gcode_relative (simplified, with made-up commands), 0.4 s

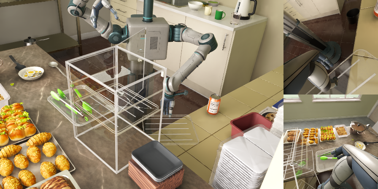R 420 -278 552, 47 32 -82, 0 -93 -36, 93, tips 15 -10 122, 21 103 119, 4 105 123, -13 105 119, -28 101 98. L 487 77 14, 38 -5 -92, 91 -13 38, 34, tips 15 -23 121, 21 -72 123, 4 -72 123, -13 -73 120, -27 -73 107. Camera 1716 -317 950, -83 15 -53, 15 99 4

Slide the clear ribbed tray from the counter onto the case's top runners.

T2 G91 G1 X0.6 Y2.6 Z-1.0 A-2.7 B-18.6 C1.3 S34.2
T2 M100 (little) -0.1 -1.0 0.2
